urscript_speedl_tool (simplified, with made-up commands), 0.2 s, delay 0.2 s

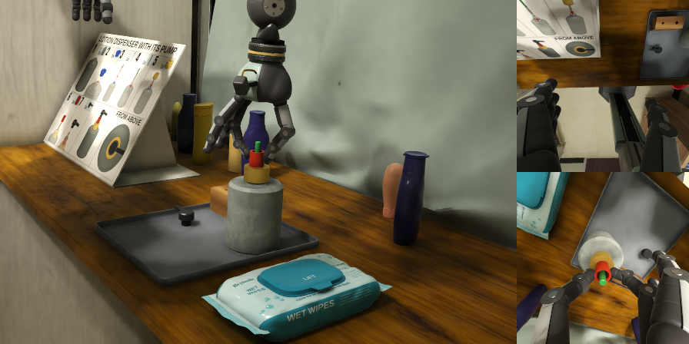R 10 217 930, -4 100 2, -94 -4 34, 19, tips 0 -20 145, 23 78 145, 0 17 146, -23 77 145. L -325 15 1197, 0 100 0, 51 0 -86, 126, tips 0 76 145, 23 -74 147, 0 -74 147, -23 -74 147. Base. Camera 389, 1 26 96, 100 -5 0

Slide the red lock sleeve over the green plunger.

right: speedl(in_tool([0.000, 0.000, -0.003, 0.00, 0.00, 0.00]), a=5)
right: rq_move(201)
right: set_thumb([0.000, -0.029, 0.003])
right: set_index([0.000, 0.010, -0.005])
right: set_middle([0.000, 0.031, 0.004])
right: set_ring([0.000, 0.010, -0.005])
left: speedl(in_tool([0.000, 0.000, 0.000, 0.00, 0.00, 0.00]), a=5)
left: rq_move(0)
left: set_thumb([0.000, 0.000, 0.000])
left: set_index([0.000, 0.000, 0.000])
left: set_middle([0.000, 0.000, 0.000])
left: set_ring([0.000, 0.000, 0.000])
set_base([0.000, 0.000, 0.00])
